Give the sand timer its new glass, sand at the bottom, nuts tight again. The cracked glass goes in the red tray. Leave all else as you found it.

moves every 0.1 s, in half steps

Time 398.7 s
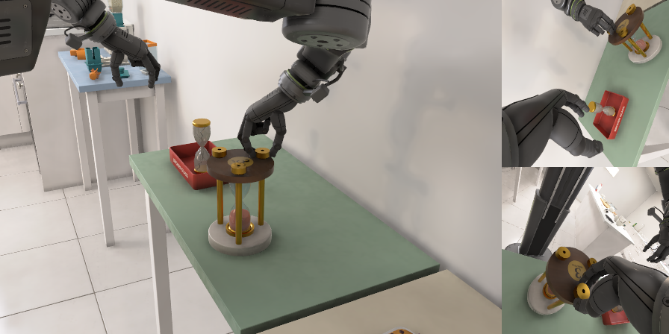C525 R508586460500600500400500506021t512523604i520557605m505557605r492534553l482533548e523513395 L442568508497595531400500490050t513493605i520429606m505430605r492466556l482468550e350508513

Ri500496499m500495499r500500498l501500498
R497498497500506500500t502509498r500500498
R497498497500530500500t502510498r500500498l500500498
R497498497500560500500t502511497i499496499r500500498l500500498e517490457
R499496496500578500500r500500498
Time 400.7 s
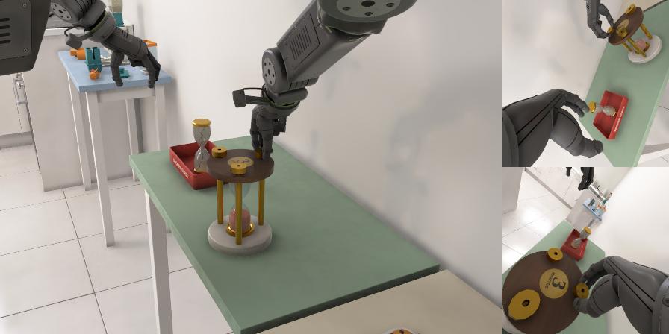C525 R508586460500600500476500597021t512523604i520557605m505556605r491536547l482535543e529501378 L442568508497595531400500490050t513493605i520429606m505430605r492466556l482468550e350508513

hold
R499498499500514500500
R499498499500530500500
R499498499500544500500
R499498499501548499500t503507499i500497500m500497499
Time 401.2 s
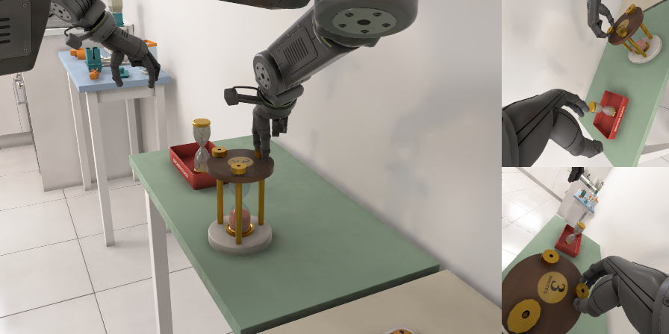C525 R508586460500600499492501600021t512523604i520557605m505556605r491536547l482535543e529505375 L442568508497595531400500490050t513493605i520429606m505430605r492466556l482468550e350508513

R499498499501536499500
hold
Rt503507498i499497499
hold
Rt504509498i499496499
Rt504510497i499495499m499496498
Rt504511497
R496498498t504512497i499494498m500495498
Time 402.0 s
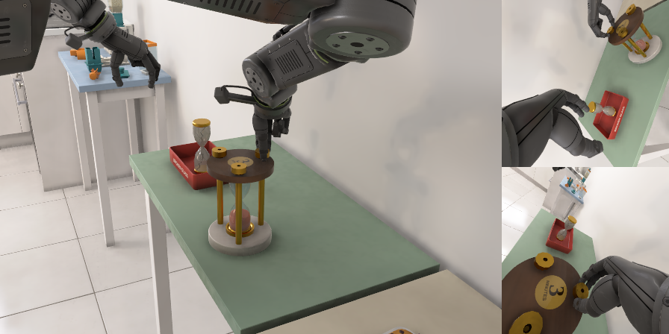C525 R508586460500600500504500600020t512523604i520557605m505555604r491536547l482535543e528510373 L442568508497595531400500490050t513493605i520429606m505430605r492466556l482468550e350508514

hold
R494496500
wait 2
Rt503509498i499495499m500496499
Rt501503500i500498500m500499500
Rt500499500i500501500m500501500
R496494498i500501500m500501500
R496480498t501499500i500502500m500502500
R497466497t501498500i500503500m500502500
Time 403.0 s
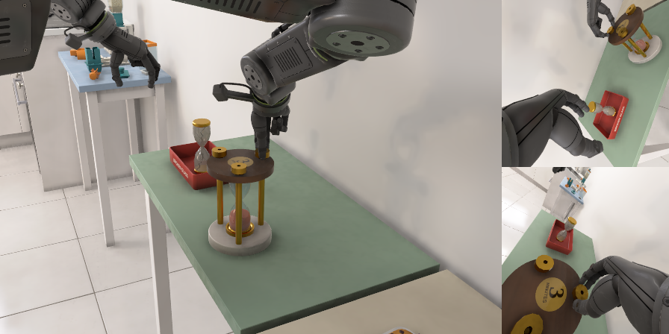C525 R508584461500600500504500600025t512520605i520558605m505558605r491536547l482535543e528509373 L442568508497595531401500490050t513493605i520429606m505430605r492466556l482468550e350508513

R497456494506500497500t501494500i500506500m500506500r500499501l500500501
R493452487511500495500t501488500i500511500m500511500l501498502
R482446470519500491500i500510500m500511500r500498505l500499504
R471440453524500485500i500506500r500499504l500499503
R463434438529502484500
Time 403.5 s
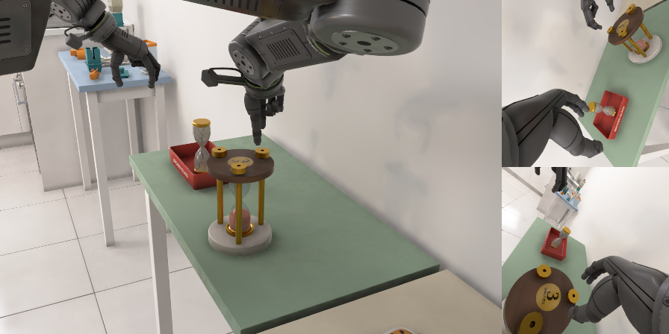C525 R505574456506599510504489599049t513509605i520570605m506570605r491534551l482533546e528507364 L442568508497595531400500490050t513493605i520429606m505430605r492466556l482468550e350508513

R462430434532502481500r500500502l500500503
R467440445527500485500
R476454460522500488500r500500502
R486474477513500493500r500500502l501500501
Rl501500501
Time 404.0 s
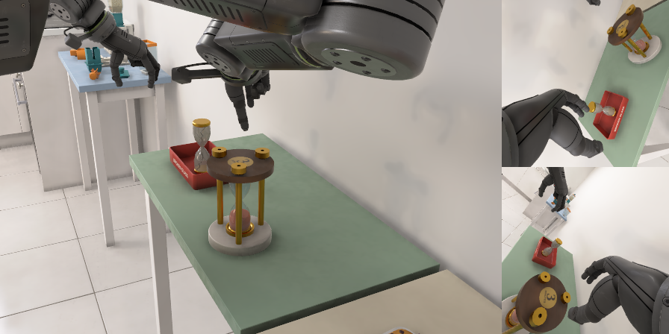C525 R500563448516595526503473596050t513508605i520570605m506570605r491534554l482533549e525508349 L442568508497595531400500490050t513493605i520429606m505430605r492466556l482468550e350508514

Rr500500502
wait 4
R497500497
hold
hold
R500500497
Re503492503
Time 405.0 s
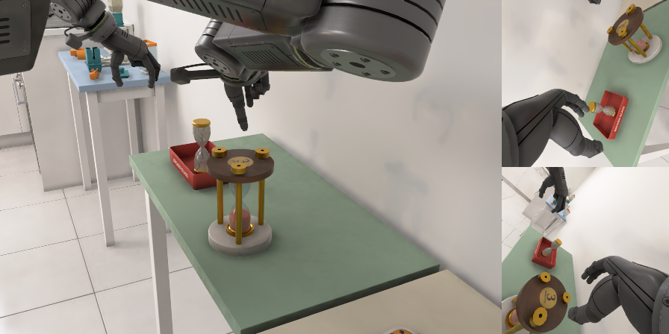C525 R500563447516595526503473596050t513508605i520570605m506570605r491534556l482533550e525509348 L442568508497595531400500490050t513493605i520429606m505430605r492466556l482468550e350508514

hold
R499498499
hold
hold
hold
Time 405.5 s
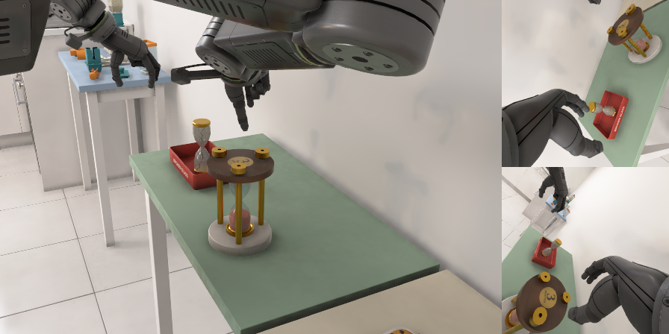C525 R500564447516595526503473596050t513508605i520570605m506570605r491534556l482533550e525508348 L442568508497595531400500490050t513493605i520429606m505430605r492466556l482468550e350508514

hold
hold
hold
hold
hold
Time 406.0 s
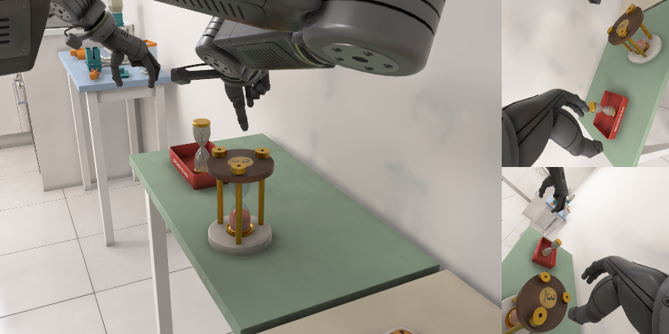C525 R500563447516595526503473596050t513508605i520570605m506570605r491534556l482533550e525508348 L442568508497595531400500490050t513493605i520429606m505430605r492466556l482468550e350508514

done
